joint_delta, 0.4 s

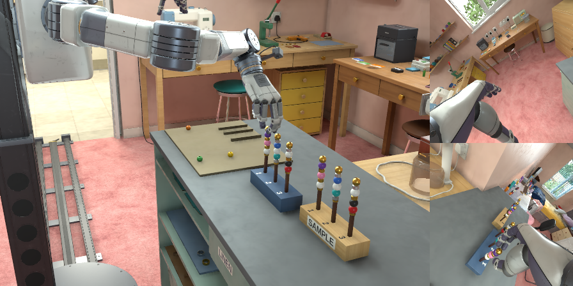R joints 83 61 -93 104 54 -103 124, 522 -412 173, 0 0 -100, 13 -99 0, 24, tips 15 27 125, 24 66 126, 6 66 125, -10 40 66, -22 39 60. L joints 80 73 -51 117 69 -96 52, 500 375 385, 0 0 -100, -96 -29 0, 96, tips 15 12 123, 21 -106 124, 4 -106 125, -13 -107 122, -28 -104 102. Torso joints 759. Base. Camera -22 -1452 591, 33 87 -37, 93 -36 0

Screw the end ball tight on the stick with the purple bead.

R514580473575435656293497t500501500i501499500m500498500r500500500l500500500 L499501500501500501501500 B500500500
